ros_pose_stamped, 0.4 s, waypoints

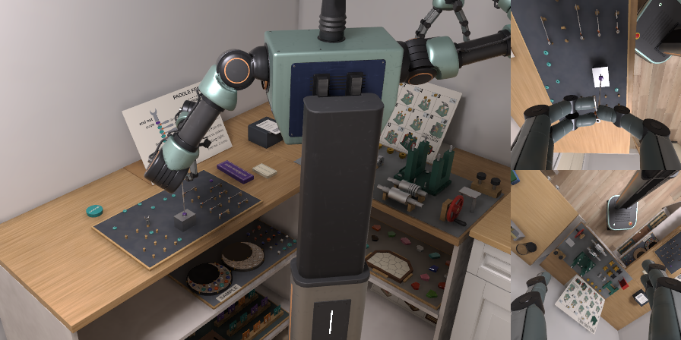R 284 -395 1472, 0 0 -100, 0 100 0, 126, tips 0 -75 146, 12 74 147, -12 74 147. L 318 389 1018, -3 19 -98, -87 -49 -7, 0, tips 0 9 129, 12 -8 131, -12 -7 130. Base. Camera -1352 357 2066, 85 -10 -52, -12 -99 0
right_pose: {position: {x: 0.2839, y: -0.3946, z: 1.4716}, orientation: {x: 0.000, y: -1.000, z: 0.000, w: 0.001}}
right_gripper: {position: 0.1261}
right_thumb: {thumb_x: 0.0000, thumb_y: -0.0749, thumb_z: 0.1456}
right_index: {index_x: 0.0115, index_y: 0.0736, index_z: 0.1467}
right_middle: {middle_x: -0.0115, middle_y: 0.0736, middle_z: 0.1467}
left_pose: {position: {x: 0.3178, y: 0.3895, z: 1.0181}, orientation: {x: -0.860, y: 0.502, z: 0.058, w: 0.074}}
left_gripper: {position: 0.0000}
left_thumb: {thumb_x: 0.0000, thumb_y: 0.0094, thumb_z: 0.1288}
left_index: {index_x: 0.0115, index_y: -0.0083, index_z: 0.1310}
left_middle: {middle_x: -0.0115, middle_y: -0.0069, middle_z: 0.1302}
base: {forward: 0.0000, left: 0.0000, turn_left: 0.000}

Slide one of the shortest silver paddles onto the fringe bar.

right_pose: {position: {x: 0.2840, y: -0.3951, z: 1.4714}, orientation: {x: 0.000, y: -1.000, z: 0.000, w: 0.001}}
left_pose: {position: {x: 0.3176, y: 0.3895, z: 0.9381}, orientation: {x: -0.841, y: 0.518, z: 0.111, w: 0.105}}
left_thumb: {thumb_x: 0.0000, thumb_y: 0.0074, thumb_z: 0.1279}
left_index: {index_x: 0.0115, index_y: -0.0070, index_z: 0.1305}
left_middle: {middle_x: -0.0115, middle_y: -0.0051, middle_z: 0.1295}
base: {forward: -0.0001, left: 0.0000, turn_left: 0.000}
